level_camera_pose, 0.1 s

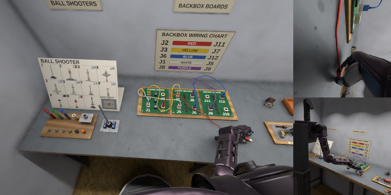R 525 695 239, 69 62 -38, 48 1 88, 15, tips 12 20 104, 13 59 106, 5 36 62, -8 34 56, -18 33 50. Base. Camera 1526, 0 81 59, 100 0 0
R631674310569562462548501588015t500500500i500500500m500500500r500500500l500500500 B500500500

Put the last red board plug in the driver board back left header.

R631674310569562462548501588009t500504500i500494500
